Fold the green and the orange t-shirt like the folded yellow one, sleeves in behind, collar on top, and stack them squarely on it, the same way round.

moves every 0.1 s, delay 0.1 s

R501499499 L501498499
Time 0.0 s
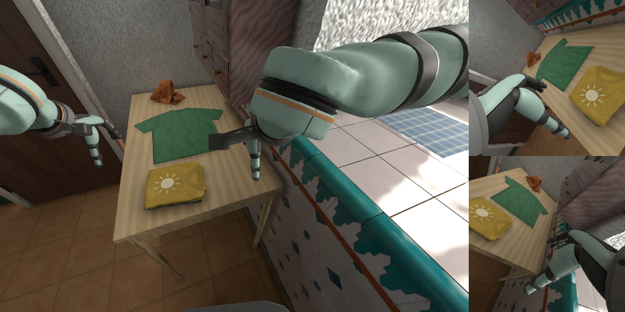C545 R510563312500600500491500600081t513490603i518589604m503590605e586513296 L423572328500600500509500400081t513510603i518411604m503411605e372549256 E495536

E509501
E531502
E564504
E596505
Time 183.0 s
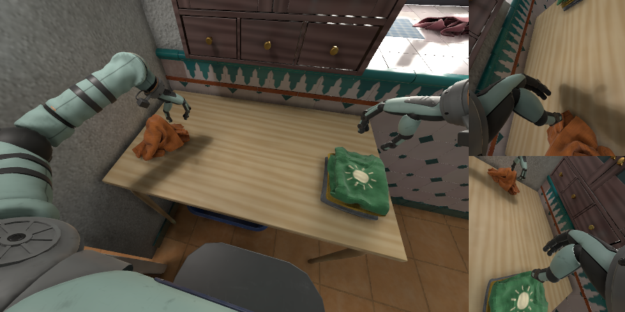C555 R572570311499600500457500590041t513512604i517566605m503566605e631536235 L446604367482598495412482455040t513487605i518435605m504434605e391564301 E515548

L495505496499516503500
L495505496499516503500
L495505496499515503500
L495505497499515503500
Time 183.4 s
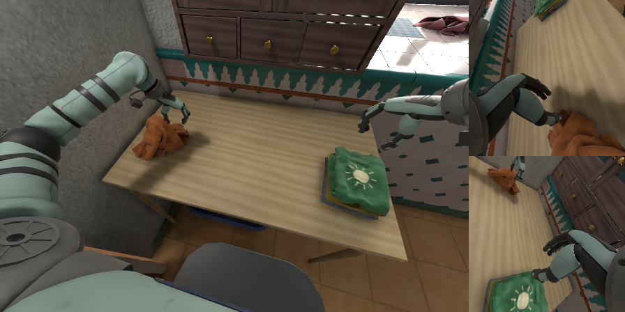C555 R572570311499600500457500590041t513512604i517566605m503566605e631536235 L443607366477597498405477478040t513487605i518435605m504434605e393566302 E515548

L495506497498515504500
L495506497498515504500
L495506498499515503500
L496506499499515503500
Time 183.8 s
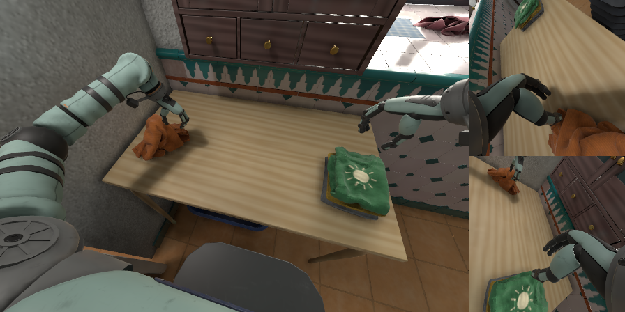C555 R572570311499600500457500590041t513512604i517566605m503566605e631536235 L441610365472596502404472501040t513487605i518435605m504434605e395567304 E515548

L496507499500514503500
L495507499500514503500
L494507500501514503500
L494508501502513504500
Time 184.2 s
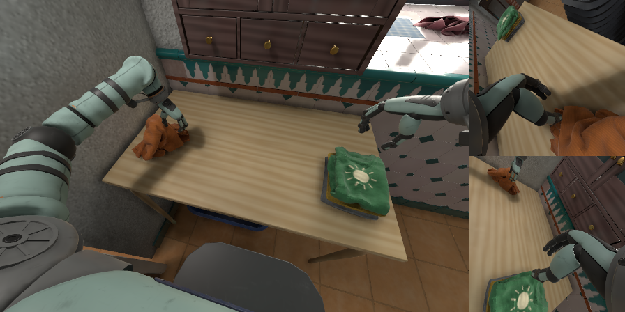C555 R572570311499600500457500590041t513512604i517566605m503566605e631536235 L439614365469595508408468522040t513487605i518435605m504434605e398568306 E515548

L494510501501513504500
L494510501501513503500
L494511500502512503500
L495512500502512503500
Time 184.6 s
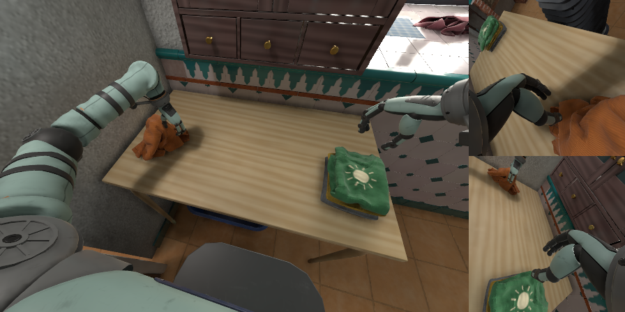C555 R572570311499600500457500590041t513512604i517566605m503566605e631536235 L436619367466593516416463539040t513487605i518435605m504434605e400571307 E515548

L496512500501511503500
L497513500501510503500
L499516499501508502500
L499518498501506501500
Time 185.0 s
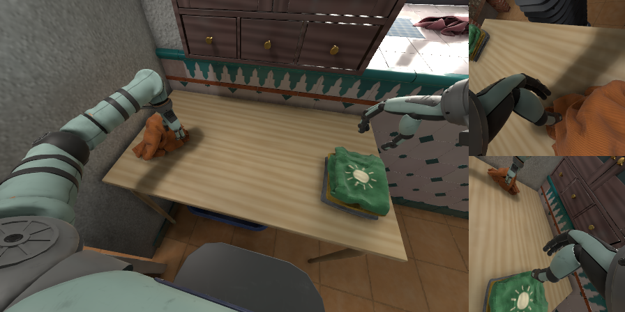C555 R572570311499600500457500590041t513512604i517566605m503566605e631536235 L434625367466591523425459552040t513487605i518435605m504434605e402574307 E515548

L499521499
L500523499
L500514498
L500503498
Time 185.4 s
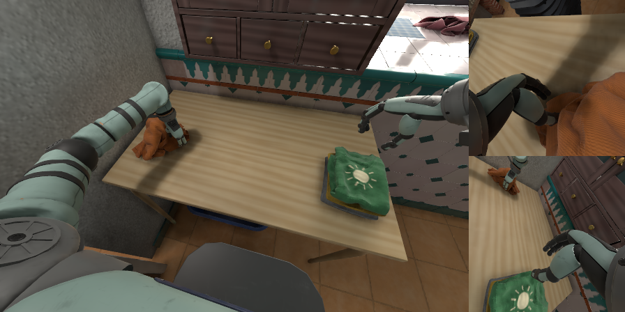C555 R572570311499600500457500590041t513512604i517566605m503566605e631535235 L434635367466591525427458554040t513487605i518435605m504434605e404579306 E515548

L500498499
hold
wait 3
L500503499
L501507499
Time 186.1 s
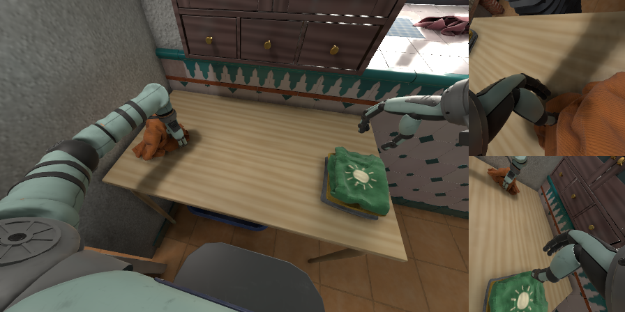C555 R572570311499600500457500590041t513512604i517566605m503566605e631536235 L434635367466591525427458554040t513487605i518435605m504434605e404579306 E515548

L501508500
L501507500
L501503499
hold
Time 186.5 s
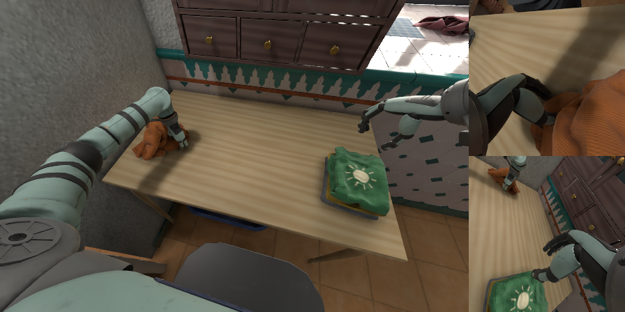C555 R572570311499600500457500590041t513512604i517566605m503566605e631536235 L435639368466591525427458554040t513487605i518435605m504434605e405581306 E515548

hold
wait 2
L499499500t500495500i500505500m500505500
L498500500
L498500500t500495500m500505500
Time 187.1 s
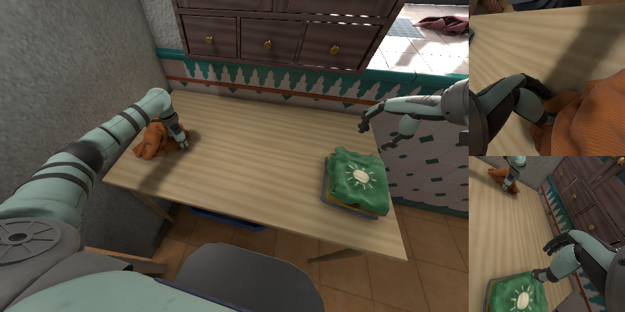C555 R572570311499600500457500590041t513512604i517566605m503566605e631536235 L435639368466591525427458554038t513486605i518436605m504435605e405581306 E515548

L498500500t500495500i500504500m500505500
L498499501t500496500i500504500m500505500
L498499501t500496500i500504500m500505500
L498499501t500495500i500504500m500505500
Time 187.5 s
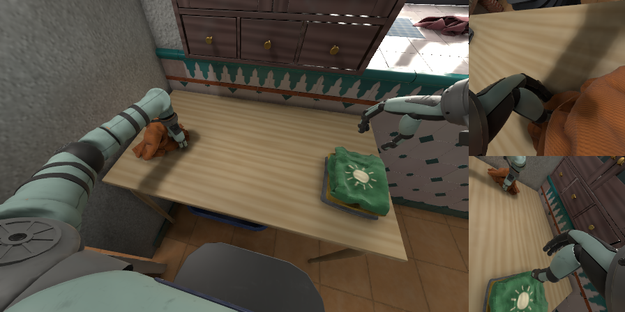C555 R572570311499600500457500590041t513512604i517566605m503566605e631536235 L434640368466591525427458554028t513481605i518441605m504441605e406582306 E515548

L498499500t500495500i500504500m500505500
L498499500t500495500i500504500m500505500
L497498501t500495500i500504500m500505500
L498497501t500495500i500504500m500505500
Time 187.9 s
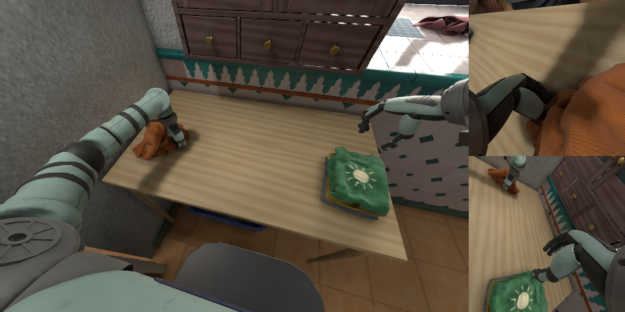C555 R572570311499600500457500590041t513512604i517566605m503566605e631536235 L433640369466591525427458554016t513475605i518446605m504447605e406582306 E515548

L498496500t500495500i500504500m500505500
L498497500t500495500i500504500m500505500
L498497501t500495500i500504500m500505500
L498497501t500495500i500505500m500505500
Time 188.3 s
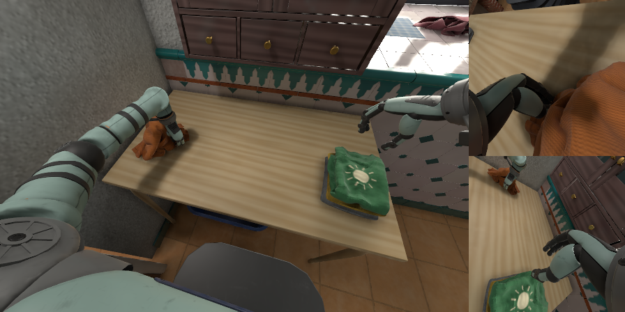C555 R572570311499600500457500590041t513512604i517566605m503566605e631536235 L432640370466591525427458554005t513470605i518451605m504453605e406581306 E515548

L498497500t499495500i500505500m500505500
Lt499494500i500505500m500506500
Lt500493499i500506499m500506499
Lt500492499i500507499
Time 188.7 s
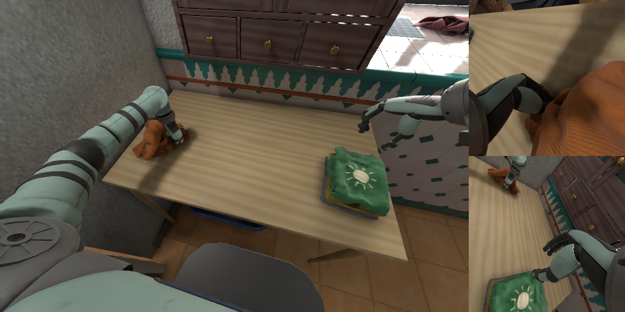C555 R572570311499600500457500590041t513512604i517566605m503566605e631536235 L431639370466591525427458554000t513467605i518454606m504457606e406581307 E515548

Lt500493498i500504499m500504498
Lt502479493i499510496m501507496
Lt503468486i498517492m501512493
Lt505461479i497523488m501515491
hold
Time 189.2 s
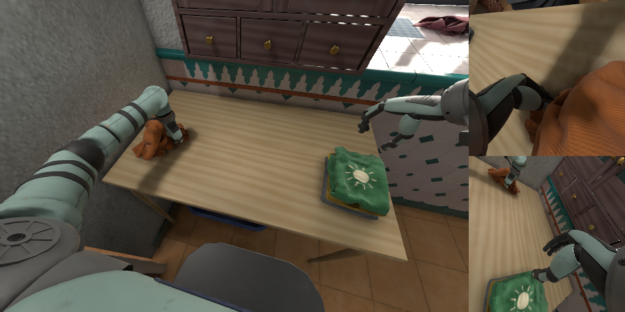C555 R572570311499600500457500590041t513512604i517566605m503566605e631536235 L431639370466591525427458554000t513465606i518457606m504458607e406581307 E515548

hold
Lt505464480
hold
L500497499
L503491498499498499500
L506485496498497498500
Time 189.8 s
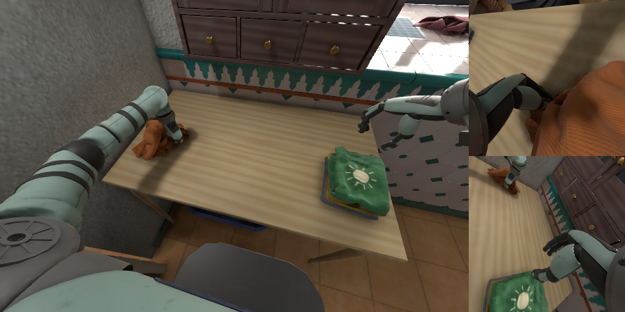C555 R572570311499600500457500590041t513512604i517566605m503566605e631536235 L431639370466591525427458554000t512463605i518456606m504459606e406581307 E515548

L507481494498496497500
L508479494498495496500
L509477495497494495500
L509475495497494495500
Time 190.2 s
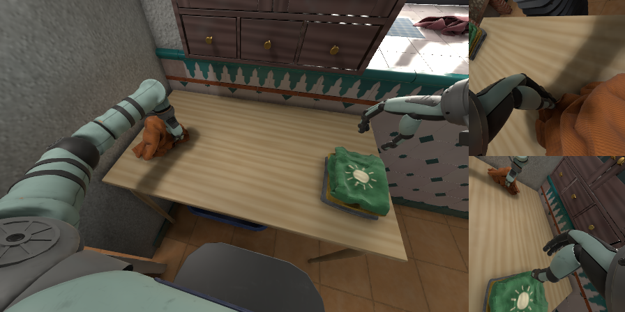C555 R572570311499600500457500590041t513512604i517566605m503566605e631535235 L434632368469593521422463551000t512462605i518456606m504460606e404578307 E515548

L510475496497494495500
L510474497497493495500
L510474497497492494500
L510474496498492494500
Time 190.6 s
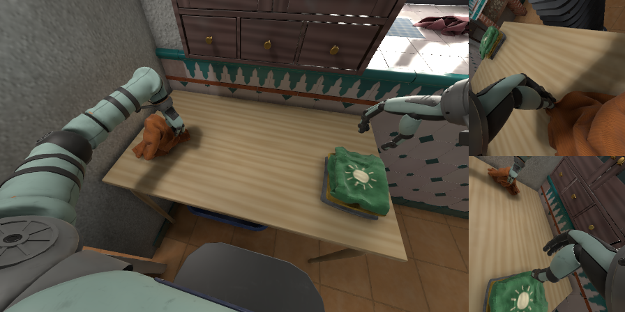C555 R572570311499600500457500590041t513512604i517566605m503566605e631536235 L439621367474596514415471544000t511461605i519456606m504459607e402573308 E515548

L510474496498492495500
L509475497498492495500
L508477497498492495500
L508478497498493495500
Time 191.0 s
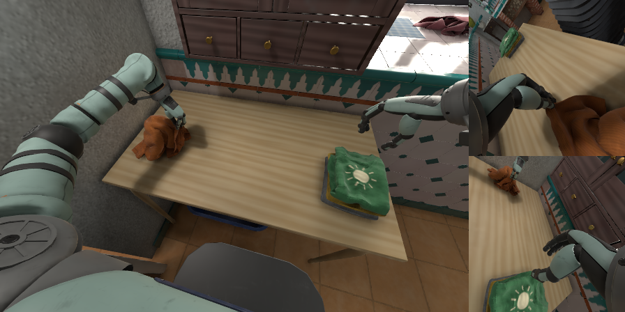C555 R572570311499600500457500590041t513512604i517566605m503566605e631536235 L444611365480598508408479534000t511461605i519456606m503459607e400569308 E515548

L507481497498494496500
L506484498499495497500
L503490498
L501495499500499499500
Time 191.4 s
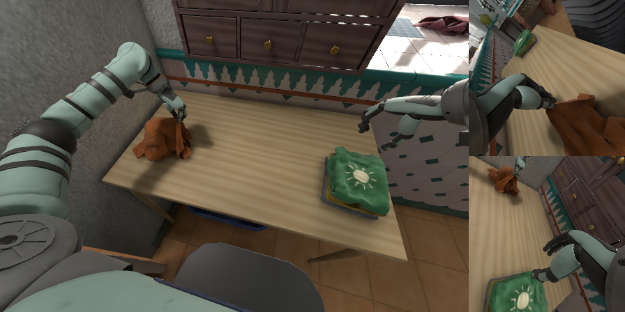C555 R572570311499600500457500590041t513512604i517566605m503566605e631536235 L447603365486599504405485526000t511461605i519457606m504459607e399566308 E515548

L500498499
hold
hold
hold
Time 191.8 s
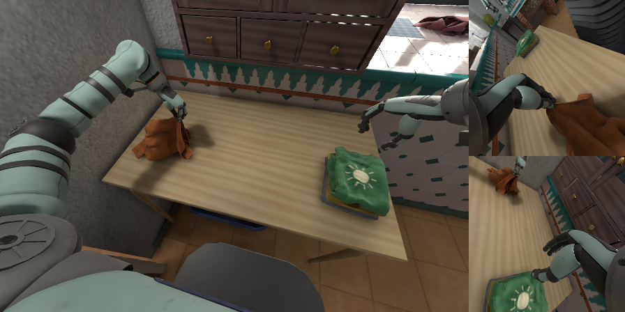C555 R572570311499600500457500590041t513512604i517566605m503566605e631536235 L447602365486599504404486525000t511461605i519457606m504459607e399565308 E515548

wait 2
L503490498500496499500
L507482497500491498500
L509478496500489497500
L511476496500488496500
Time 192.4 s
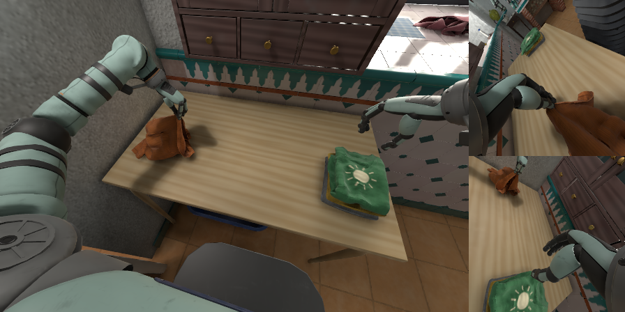C555 R572570311499600500457500590041t513512604i517566605m503566605e631535235 L449598364488599502402488517000t511461605i519457606m504459607e398564307 E515548

L512474496500487496500
L513473496500486496500
L514471495500485496500
L515470494500484495500
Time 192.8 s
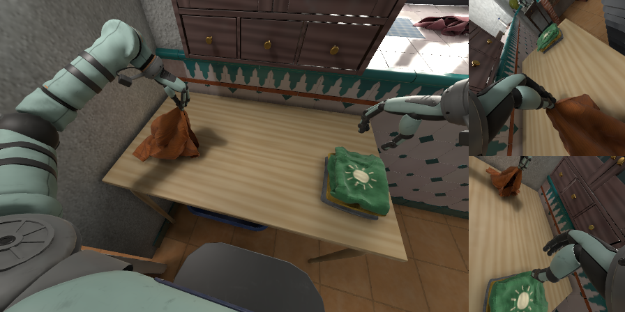C555 R572570311499600500457500590041t513512604i517566605m503566605e631536235 L455587363493600501400493496000t511461605i519456606m504459607e395560306 E515548

L515470495500484495500
L516470494500484495500e499492500
L518470494502484495500
L519471495503484495500
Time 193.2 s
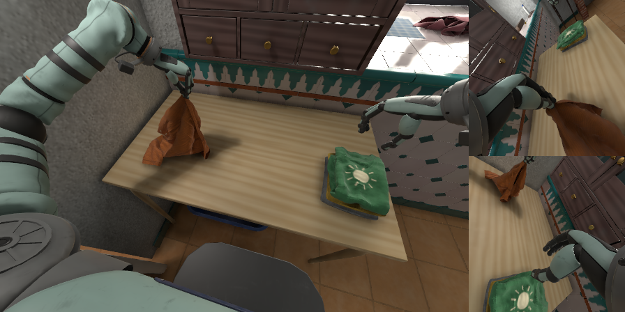C555 R572570311499600500457500590041t513512604i517566605m503566605e631536235 L462574361500600500404500472000t511461605i519456606m504459607e393555305 E515548

L518471495503484495500
L519472495502484495500
L519474496502485495500
L519475496503486496500
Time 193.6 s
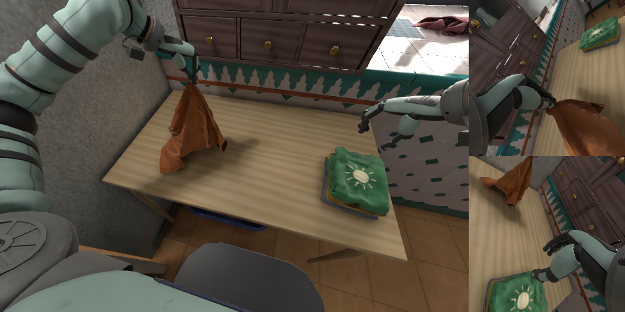C555 R572570311499600500457500590041t513512604i517566605m503566605e631536235 L471562359507600505414508450000t511461605i519456606m504459607e394549306 E515548

L518476496503487496500
L517478496502488496500
L515481497502489496500
L513484497502490497500
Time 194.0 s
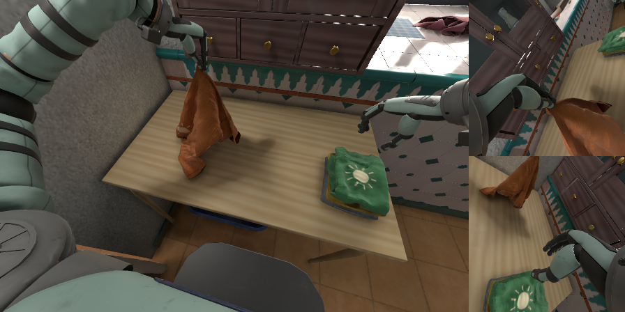C555 R572570311499600500457500590041t513512604i517566605m503566605e631536235 L479553358511599510426515435000t511461605i519456606m504459607e396544308 E515548

L508490498
hold
L499498499
hold
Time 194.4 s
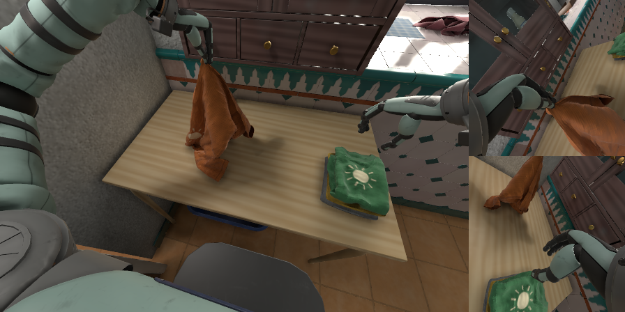C555 R572570311499600500457500590041t513512604i517566605m503566605e631536235 L482550358512599512430517430000t511461605i519456606m504459607e399541310 E515548

hold
hold
hold
hold
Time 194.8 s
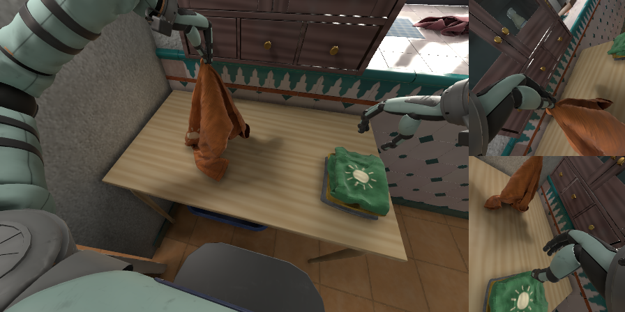C555 R572570311499600500457500590041t513512604i517566605m503566605e631536235 L481550358512599512430517430000t511461605i519456606m504459607e399541310 E515548

hold
hold
hold
hold
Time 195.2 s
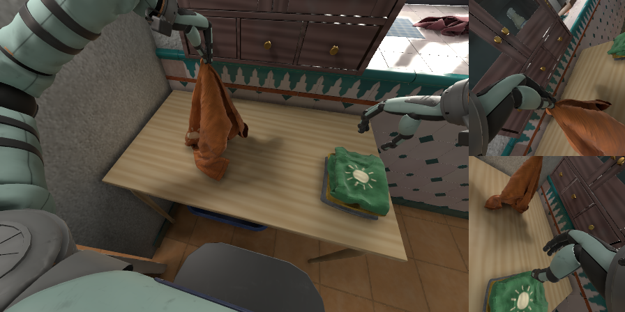C555 R572570311499600500457500590041t513512604i517566605m503566605e631536235 L481550358512599512430517430000t511461605i519456606m504459607e399541309 E515548

hold
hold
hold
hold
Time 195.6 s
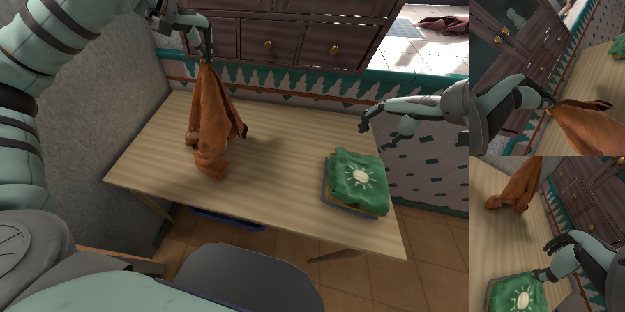C555 R572570311499600500457500590041t513512604i517566605m503566605e631536235 L481550358512599512430517430000t511461605i519456606m504459607e399541310 E515548

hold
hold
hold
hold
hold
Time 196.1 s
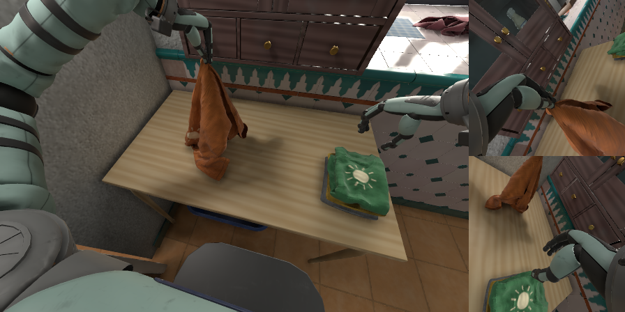C555 R572570311499600500457500590041t513512604i517566605m503566605e631536235 L481550358512599512430517430000t511461605i519456606m504459607e399541310 E515548

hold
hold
R496503509500496500500t500498500i500502500m500502500
R492508519500492500500
R489511526500490500500
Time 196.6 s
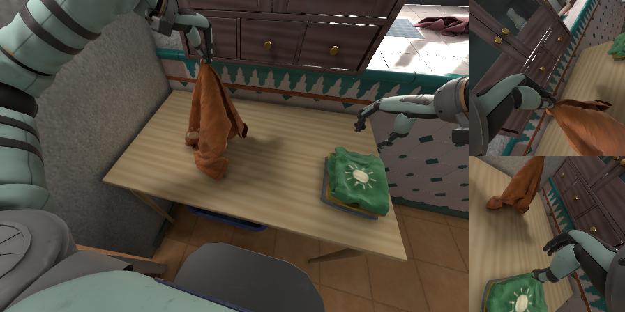C554 R571572315499600500453500588042t513512604i517567605m503567605e631537237 L481550358512599512430517430000t511461605i519456606m503459607e399542310 E515548

R487512528501489500500
R485513529501488500500
R484515530501488499500
R483516531501487499500 L500498498
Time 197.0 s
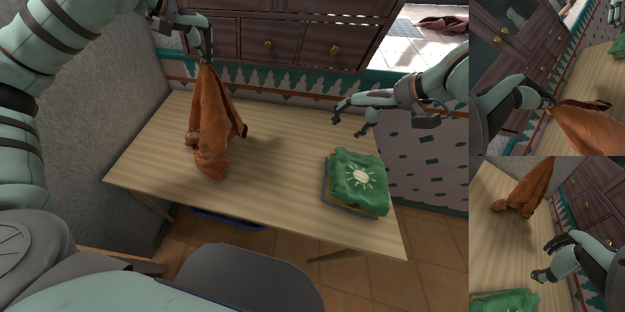C555 R565578327499600499439500579044t513511604i517568605m503568605e626544251 L481550358512599512430517430000t511461605i519456606m503459607e399541309 E515548

R481517532501486500500
R480518532501485500500
R479519532501485500500
R478520530501487500500
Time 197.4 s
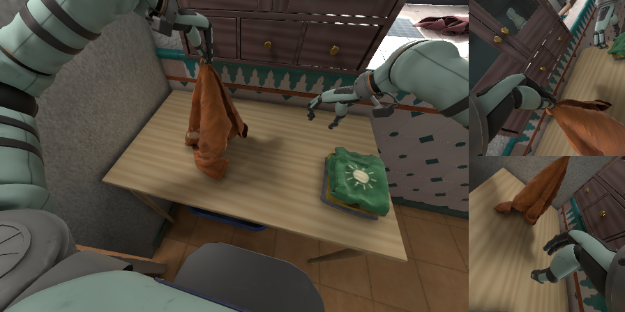C555 R557586342500600499423500564044t513511604i517568605m503568605e617553266 L482550358512599512430517430000t511461605i519456606m503459607e399541309 E515548

R477520529501489500500
R476520528501490499500
R476520526501491499500
R476519524502492500500
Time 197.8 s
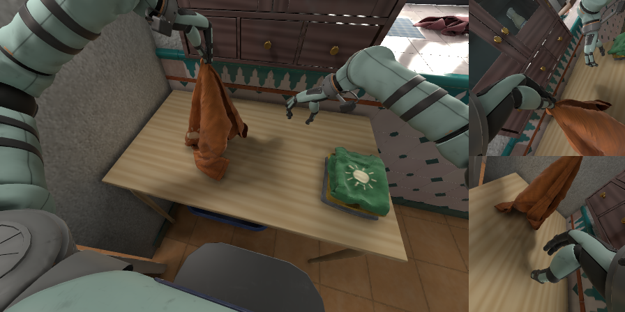C555 R547596355500600499413500550044t513511604i517568605m503568605e602559279 L482550358512599512430517430000t511461605i519456606m503459607e399541309 E515548

R477519523502493500500
R478518521501493500500
R479517519501493500500
R480515516501494500500
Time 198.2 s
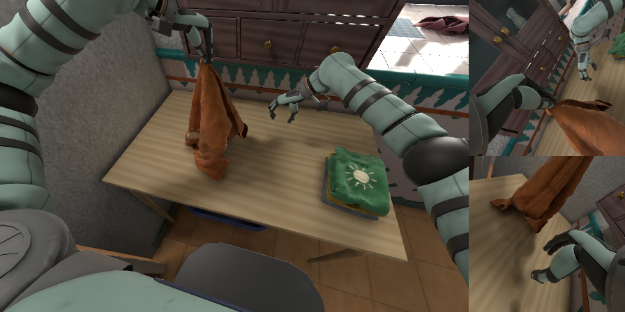C555 R537605365499600499408500539044t513511604i517568605m503568605e585563288 L482550358512599512430517430000t511461605i519456606m503459607e399541309 E515548

R483512513501496499500
R491507506501498499500
hold
R501498497501500500500
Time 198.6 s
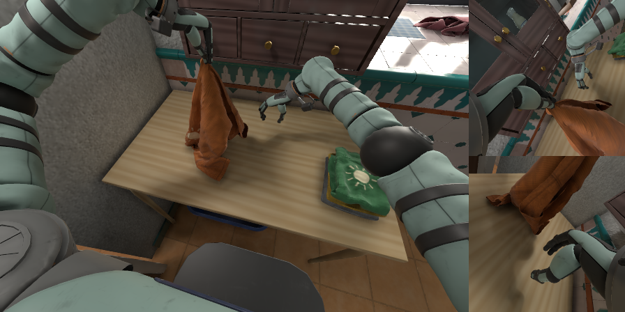C555 R531610370500600499406500534044t513511604i517568605m503568605e567561293 L482550358512599512430517430000t511461605i519456606m503459607e399541309 E515548

hold
hold
hold
hold
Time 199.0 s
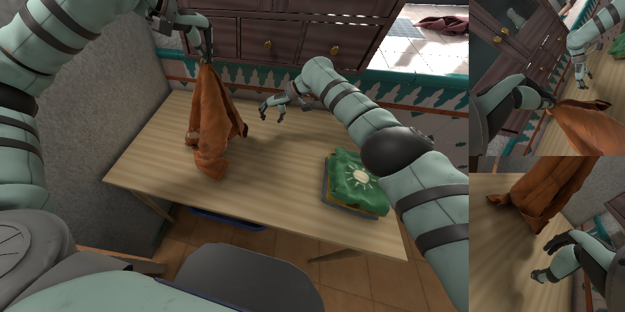C555 R531610370500600500406500534044t513511604i517568605m503568605e566561293 L482550358512599512430517430000t511461605i519456606m503459607e399541309 E515548

hold
R502498496
hold
R501498496
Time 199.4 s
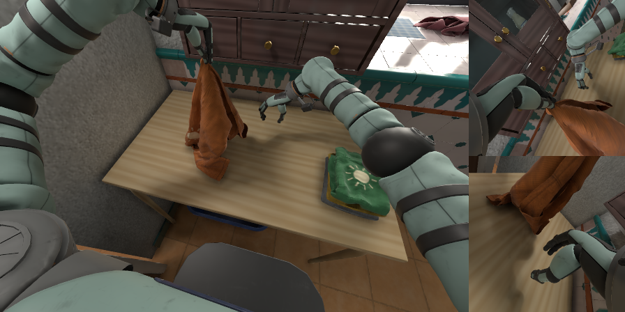C555 R531610370500600500406500534044t513511604i517568605m503568605e567561293 L482550358512599512430517430000t511461605i519456606m503459607e399541309 E515548

hold
hold
hold
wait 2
R503495496499502501500t500502500i500499500 L501493497502501501500
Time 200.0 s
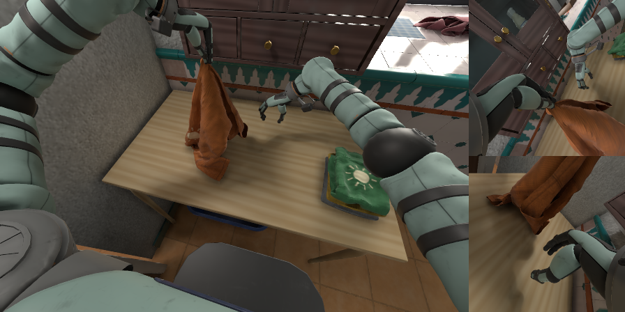C555 R531610370500600500406500534044t513511604i517568605m503568605e568562293 L482550358512599512430517430000t511461605i519456606m503459607e399541309 E515548

R506492494497505503500t500508499i500496500m500498500 L501488495503503502500
R507491492496506503500t500502500i500499500m500500501 L501485493503505502500
R507491491496506503500t500507499i500496500m500498500 L502484493503506503500
R507491491496507504500t500498500i500500501m500499500 L501483494504506503500
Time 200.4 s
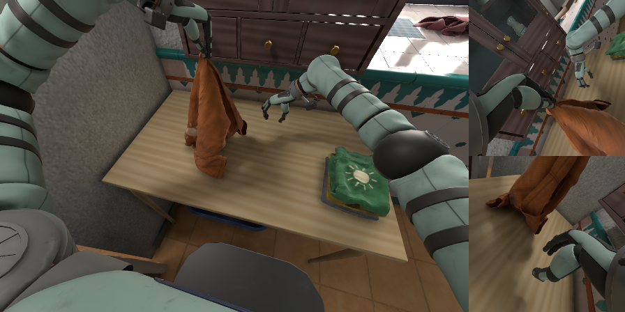C555 R533607368497600496408499540039t513515604i517565605m503567605e573562292 L482545356510598515426518435000t511461605i519456606m503459607e399540309 E515548

R508491491496507504500 L501483494504506503500
R508490491496508504500 L501483493504506503500
R508490491495508504500t500498501 L501483493504506504500
R508489491495508505500 L502482493504507504500
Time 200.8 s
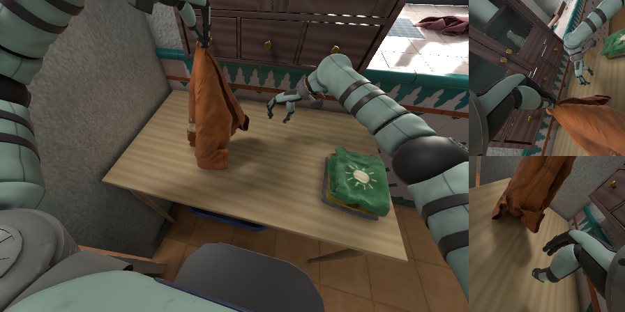C555 R536604364490599490414496551039t513514604i517565606m503566605e581564289 L482539354507598520420518443000t511461605i519456606m503459607e400537309 E515548

R508489491495508505500 L502482493504507504500
R508489491495508505500 L501483492505507504500
R508488490494509505500 L501485492505508504500
R508488490494509505500 L501486493505508504500
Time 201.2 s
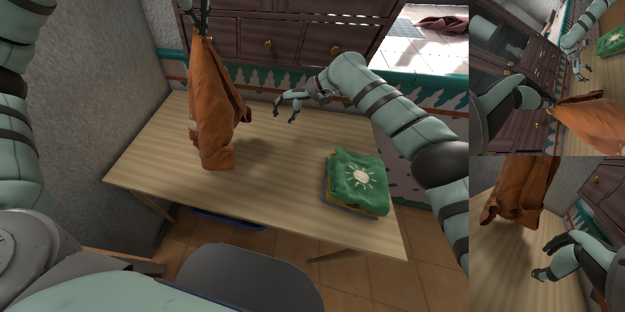C555 R539600361481597484421495562040t513513605i517565606m503566605e588564286 L482532352504596526413516453000t511461605i519456606m503459607e402533310 E515548

R507488490494509505500e515495494 L502488493505508504500
R506488491494510505500 L502490493505508503500
R506488491494510505500 L501492493505509502500
R505487490494510505500 L501493493504509502500
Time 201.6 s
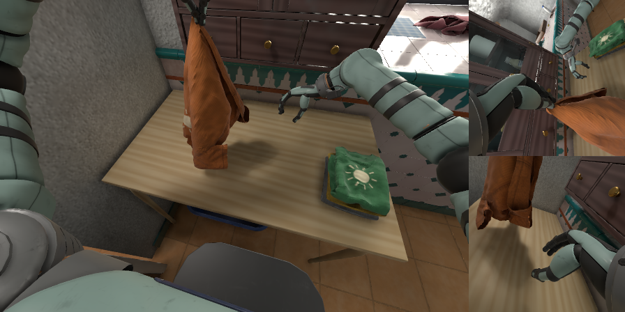C555 R541595357472594479432496573040t513513605i517565606m503566605e596562283 L482527350502594533407515466000t511461605i519456606m503459607e403531310 E515548

R503487490494510505500 L501494493504510501500
R503487491494510505500 L501494493504510500500
R502487491494510506500 L501494493504510500500
R501487491495510506500 L501494494504511500500
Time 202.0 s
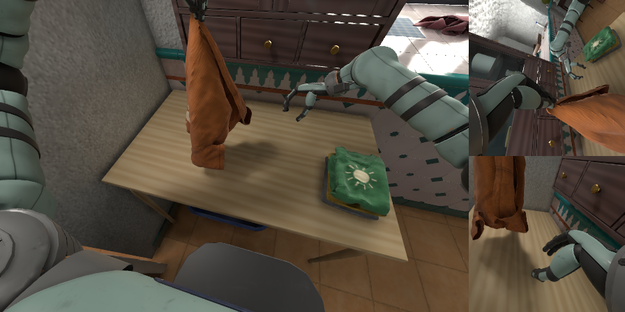C555 R542589354461589476444498583040t513513605i517565606m503566605e602560279 L483525348507592538403515481000t511461605i519456606m503459607e403532311 E515548

R500487491496510507500 L501494494504511500500
R499487491498510508500 L501495494503510500500
R499486490499509508500 L501495493503510500500
R500486490499510509500 L501495493504510500500
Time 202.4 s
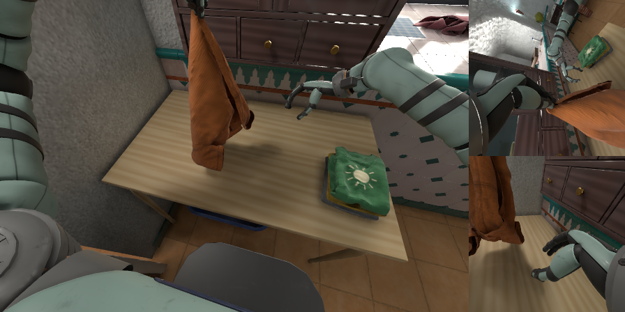C555 R542584350449583479458497591040t513513605i517565606m503566605e608559275 L483523346513590541401516497000t511461604i519457606m503458607e403534311 E515548

R500487490499510509500 L501495494504510500500e505510505
R499488490499509508500 L501496494504511500500e505510505
R499487491499509508500 L501496494504511500500
R499488491498510508500 L501496495504510500500
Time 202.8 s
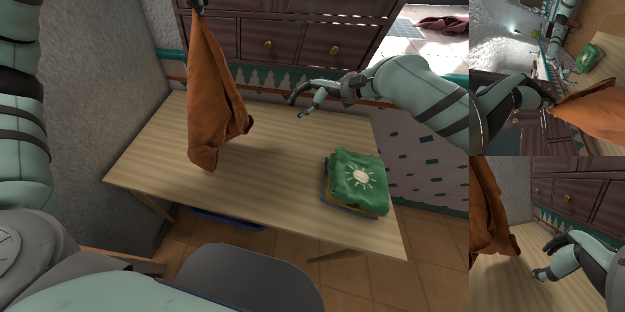C555 R541579347437576485471494595040t513513605i517565606m503566605e613559269 L484522344520588544402516512000t511461604i519457606m503458607e404537312 E515548

R499487491499510508500 L501496495503509500500
R499487490499509508500 L501497494503510500500
R499488490499509508500 L501496494504510500500
R499488491499509508500 L502496495504509500500
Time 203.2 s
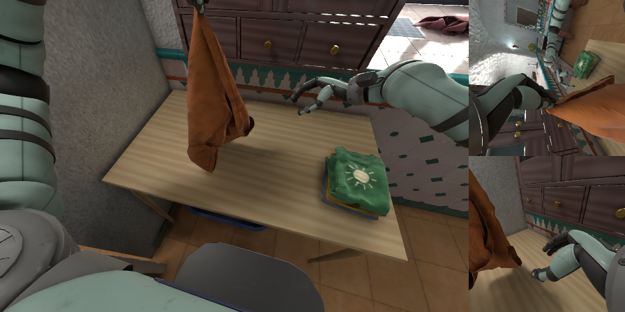C555 R540573344426567495488494599040t513513605i517565606m503566605e618557264 L484521342527585545406515529000t511461604i519457606m503458607e405539313 E515548

R498488491499509508500 L502497495503509500500
R498489491499508508500 L501498496503509500500
R499489491499508507500 L501498496503509500500
R499489492499508506500 L501498496503508500500
